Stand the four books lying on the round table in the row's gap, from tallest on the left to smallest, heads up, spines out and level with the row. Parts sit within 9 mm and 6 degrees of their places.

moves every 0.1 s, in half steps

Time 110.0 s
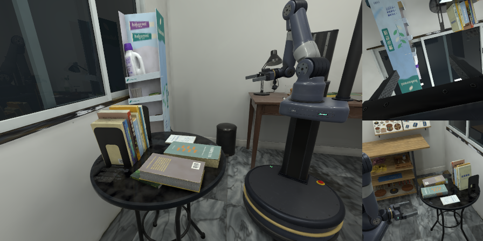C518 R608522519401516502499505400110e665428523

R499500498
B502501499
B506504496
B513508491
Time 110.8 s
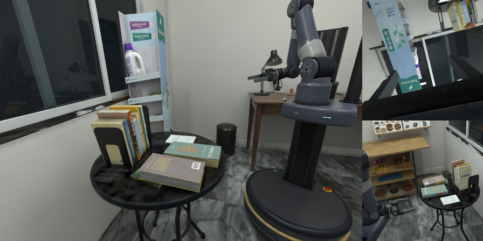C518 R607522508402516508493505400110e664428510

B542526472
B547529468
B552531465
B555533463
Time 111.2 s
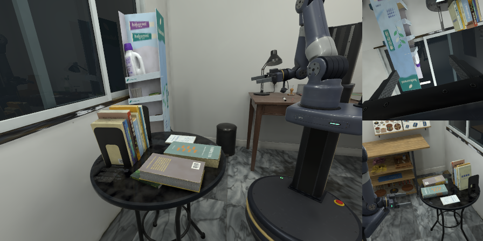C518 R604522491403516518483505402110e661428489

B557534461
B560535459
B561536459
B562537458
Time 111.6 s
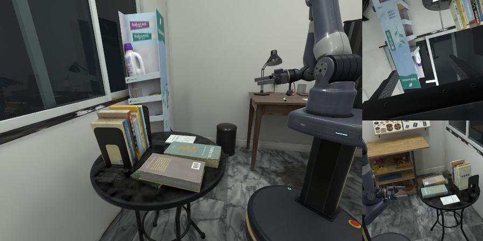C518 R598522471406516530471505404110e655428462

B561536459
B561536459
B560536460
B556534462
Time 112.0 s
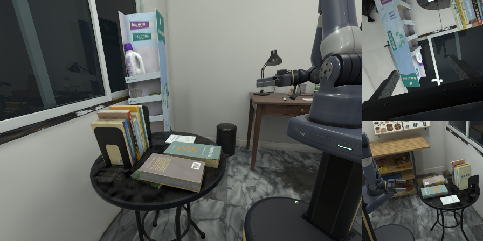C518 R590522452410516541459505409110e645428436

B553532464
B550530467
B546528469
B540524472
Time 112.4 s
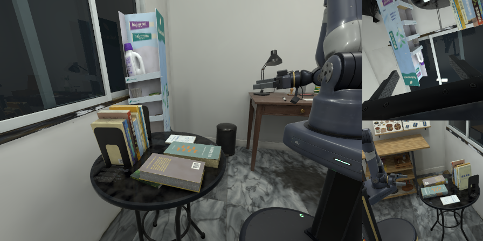C518 R581522438415516550450505413110e634428415

B536521476
B530519480
B524515484
B518511488
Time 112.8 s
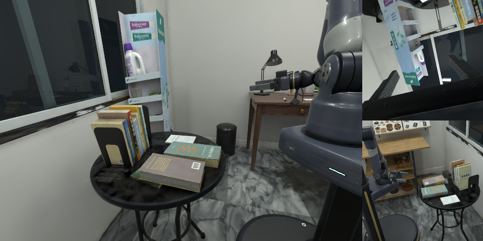C518 R576521430418516555445505416110e626428403

B511507492
R501500502 B505503496
hold
hold
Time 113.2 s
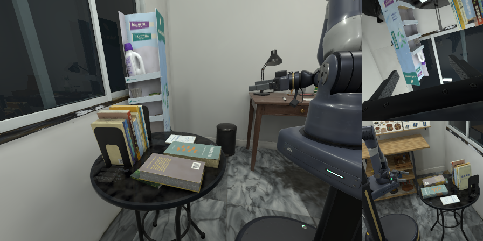C518 R575522429418516555445505417110e624428400

hold
hold
R496502498502490493500
R489504495507480485500
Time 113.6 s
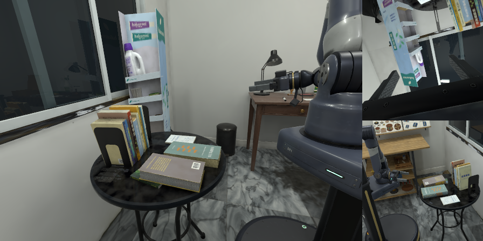C518 R574522428416518551449508414110e624427399

R480510493511466475500
R470516490512452466466
R465520489514446462500
R460524490516444461500
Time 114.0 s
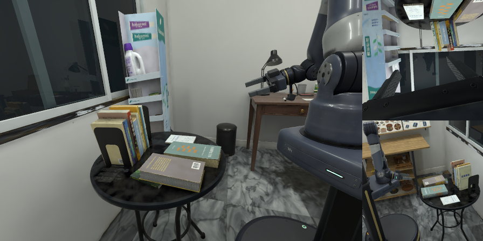C518 R568526426409536522486525404097e617423393

R457526489516444461500
R457526489517446463500
R456526490520446463500
R454528491521446465500
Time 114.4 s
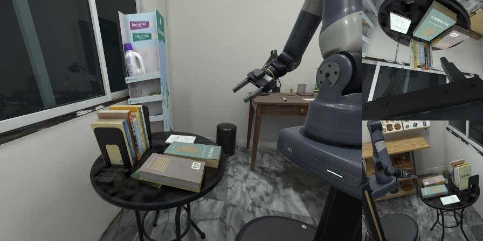C518 R559532424420560493534536413076e608421390

R452530493522448466500
R451530494524450465500
R449530495526450468500
R448530496529452472500
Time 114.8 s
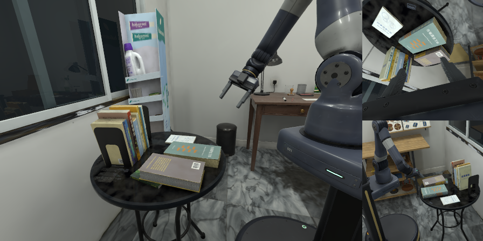C518 R548539423443580479573536442076e598422390

R444532499532452472500
R446530500533454474500
R444530501534456475500
R441530504535456480500
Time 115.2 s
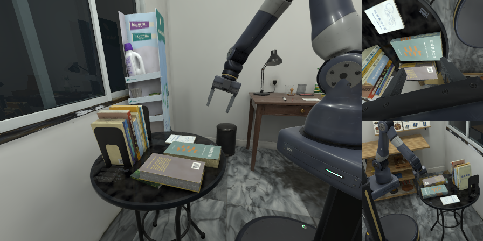C518 R536546424467593485594529480076e587424390

R439530505537456483500
R438530506538456484500
R434530504539458489500
R429532505539458492500
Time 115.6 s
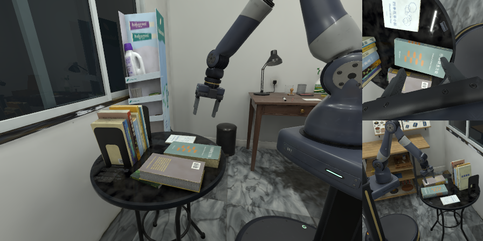C518 R522553425480598504596519520076e575427389

R428532506536458496500
R425530506536458498500
R422532505534458502500
R419532505531458505500
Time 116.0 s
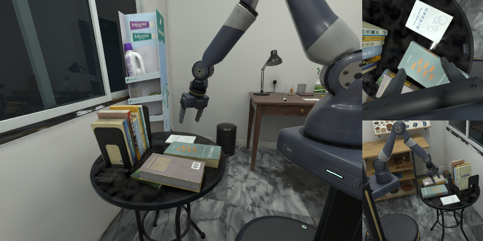C518 R505561427476595522584509553076e562434388

R416534504530456508500
R415534503527456510500
R417538501524456512500
R421540503522456513500
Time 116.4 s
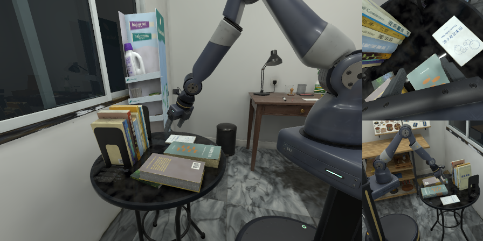C518 R487569427460587529561502579076e550443389

R430544502518454514500
R440544499512456513500
R463538500505464511500
R483530500502474506500
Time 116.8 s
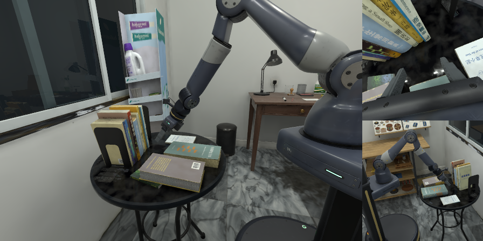C518 R475578426445581521535500594076e542454394

R497516502500486503500
hold
hold
hold
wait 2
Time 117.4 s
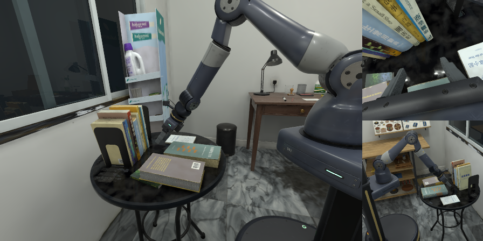C518 R475580426444581518531500595076e542456396

R501496502
hold
hold
hold
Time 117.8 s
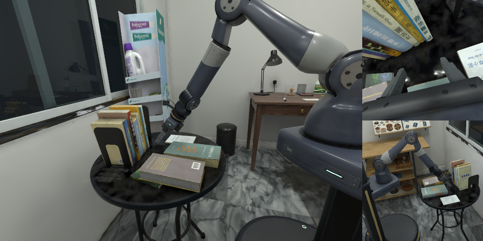C518 R475579427444581518531500595076e542456397

R506512501
R507526502
R507536502
R508538501
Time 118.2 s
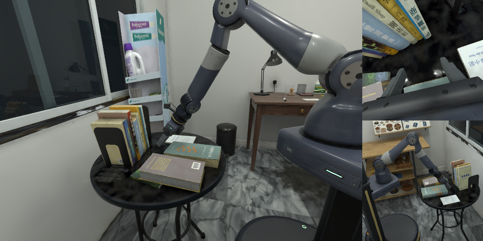C518 R476583427444581518531500595076e540460398

R513528501
R516514498
R523504498500504500500
R532502499500506500500
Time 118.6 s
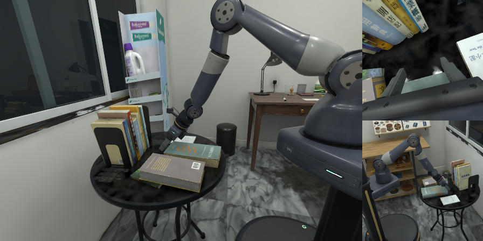C518 R480589427444581519532500595076e539462400

R540498503500508500500
R549500506500512500500
R556502506499514498500
R556502506499514498500
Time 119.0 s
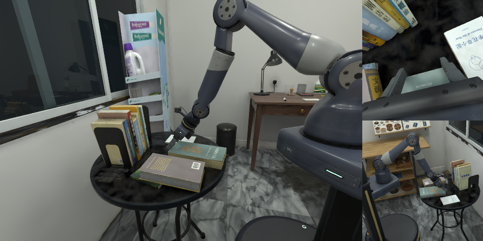C518 R489588428446581523539500592076e542459401

R555504504499516498500
R554504503499516498500
R556504501499514498500
R557504500499514498500
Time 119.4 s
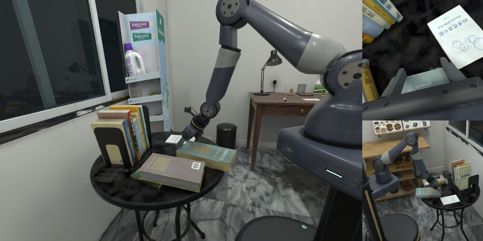C518 R500588429448581529549500587076e544457402

R556504499499514498500
R555504497499514498500
R549504496499512498500
R541504495499510498500
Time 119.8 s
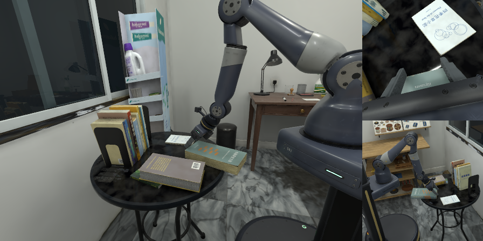C518 R511588429452581534557500582076e546456404

R526504496
hold
hold
hold
R495494504502498499500
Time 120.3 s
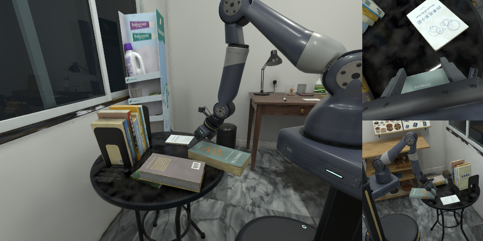C518 R514588429452581535559500580076e547456404

R489482508503496500500
R485456513507488502500
R487432517514478502497
R496422518524466502500
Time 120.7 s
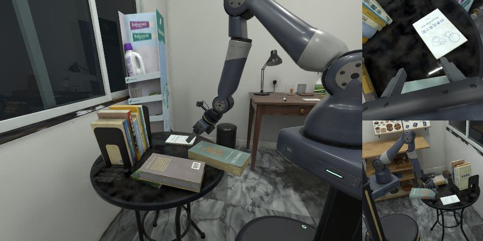C518 R511580431449578535552496585073e552450403

R506422518531456505500
R523440521536450508500
R535460521540448508500
R547482517541448509500
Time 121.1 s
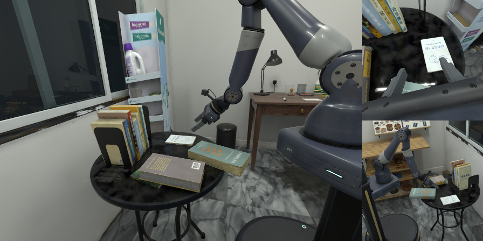C518 R515567436433567532519474595073e563444407

R557496513543450511500
R564510506541454512500
R566516499541456512500
R573524491539458513500
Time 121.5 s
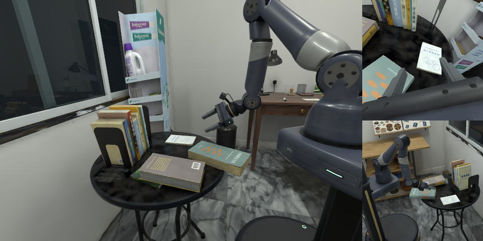C518 R527568437417551523490446584073e575453425

R577528483538460514500
R579532477538464514500
R582536473535468514500
R585540467533470515500
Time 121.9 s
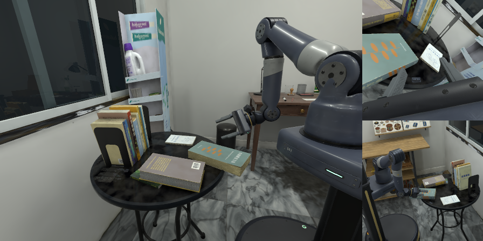C518 R545574432407536511478424561073e597469442

R584542463531472515500
R584544459531472515500
R581544455532472516500
R573544454533472521500
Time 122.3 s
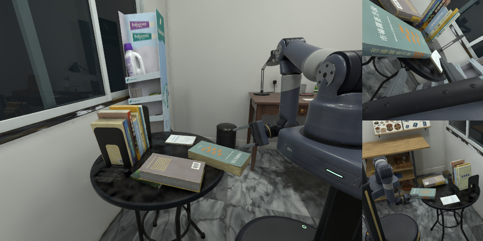C518 R562583424403522499479409537073e624488447

R563546451535472524500
R533540451536472526500
R502532452536474526500
R478520464527480520500
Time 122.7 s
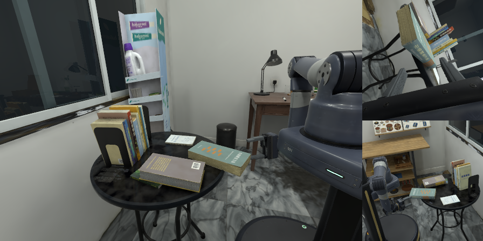C518 R571591413402505483494400508073e636506446

R469508478517488513500
R479502491
R490500497501498502500
hold
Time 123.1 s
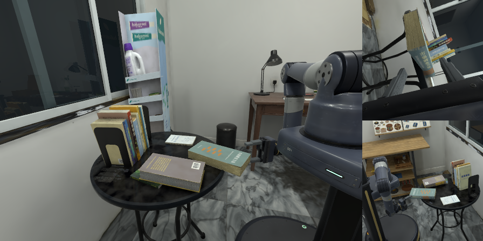C518 R566592411402500478500400500073e630510448

R499500498
hold
hold
R499502498
R498502497
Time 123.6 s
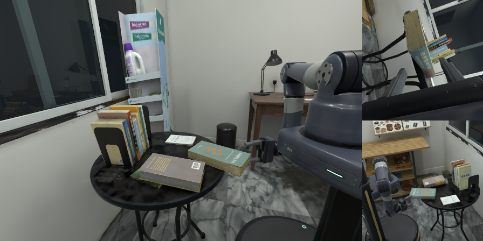C518 R566592410402500478500400501073e630511448

hold
hold
hold
R484498495
R467498492
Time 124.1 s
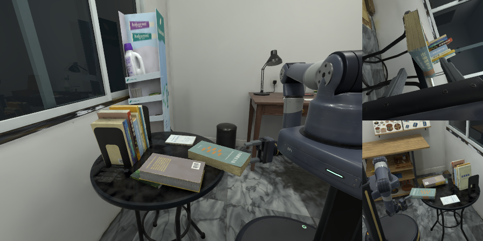C518 R565592410402500478500400501073e628511448

R457498489
R455498486500502500500
R452498485
R452498485500502500482
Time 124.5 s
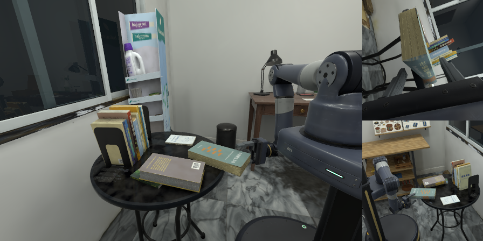C518 R555592407402500478500400501073e615512450

R458496486
R465496489
R478498494
hold
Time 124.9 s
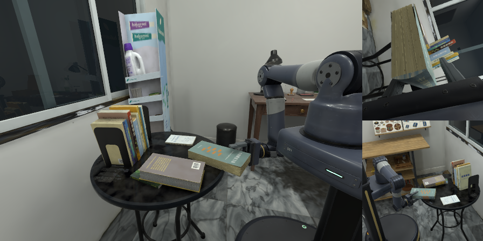C518 R548591405402500479500400501073e604512450

hold
R502500499500500500460
R500500500500500500467
hold
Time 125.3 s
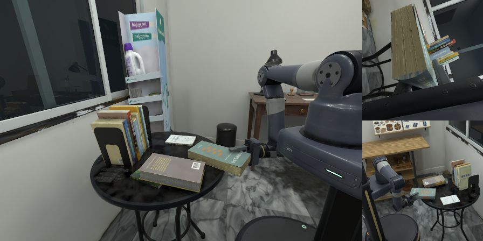C518 R548591405402500479500400501039e605513450

hold
R500498497
hold
hold
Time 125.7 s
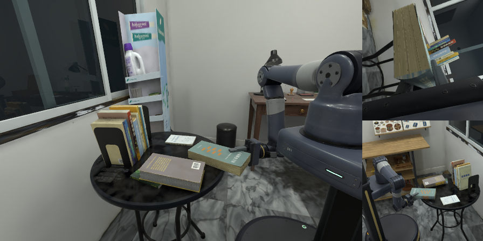C518 R548591405402500479500400501037e605513450

hold
hold
hold
R500496500
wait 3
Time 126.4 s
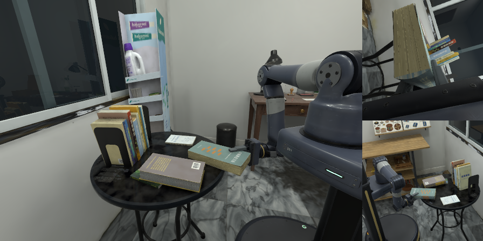C518 R548591405402501479499400501037e605512450

R499484498497500500500
R496468501495502496500
R484450509487504492500
R473434520477506489500
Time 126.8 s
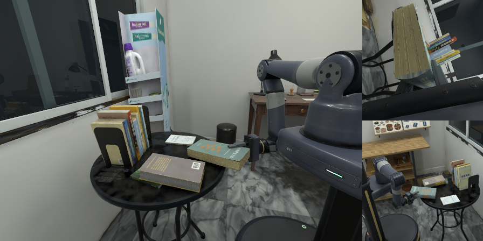C518 R547586406402506481493400506037e602504450

R458426531471508487500
R444424539471510487500
R436426542472512488500
R433426547472512488500
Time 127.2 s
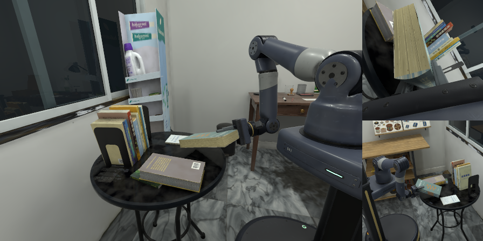C518 R535571415402517486480406529037e588479444

R433430547475510489500
R429430549476512491500
R428434550474514492500
R429436552474514492500
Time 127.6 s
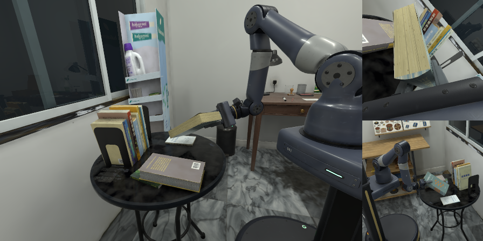C518 R520558425404527491472418550037e577457429

R429440552473516490500
R428444550469520488500
R431454548466522488500
R433462547463526487500
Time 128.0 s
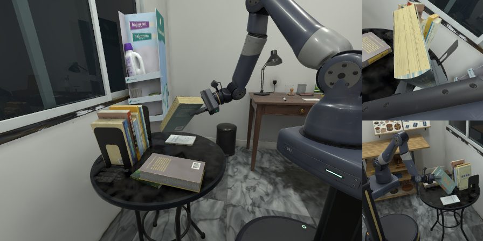C518 R505548436408539497471437572037e573444416

R436476542461530487500
R442490535458532484500
R448506531455536483500
R453512527457540485500
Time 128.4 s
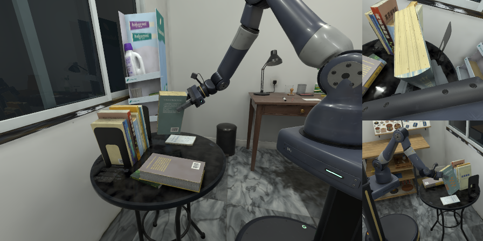C518 R492547444415553504484468593037e568442409

R455514520458540486500
R457510519459540488500
R466504515470532492500
R477498509482522496500
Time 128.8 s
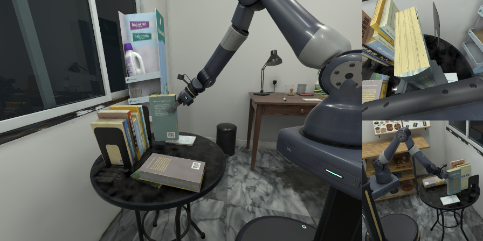C518 R483551448425565510510496599036e562444406

R488494504492512499500
hold
hold
hold
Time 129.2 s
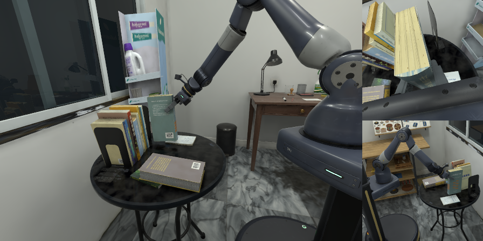C518 R481551448426567512515499599037e561444405

R481492501501498504500
R459492505499498506500
R443492507500500507500
R437492509501500509500
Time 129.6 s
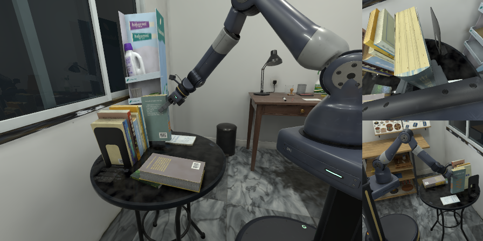C518 R472551450425565511515500599037e557447406

R432492508501500509500
R437496509501500509500
R460508502
R484520495
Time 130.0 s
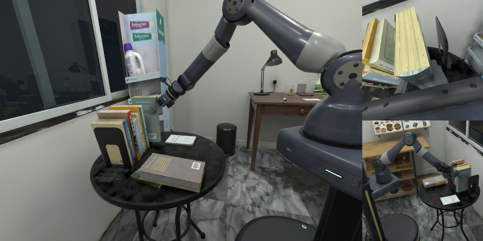C518 R460554451422562511515500599037e551454407

R498516487
R500506483
R502500486
R502496493
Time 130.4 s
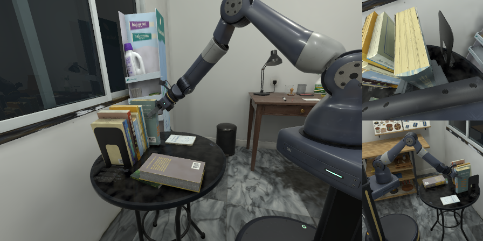C518 R460556448422562513515499599037e549455406

hold
hold
R502496496
R502500496
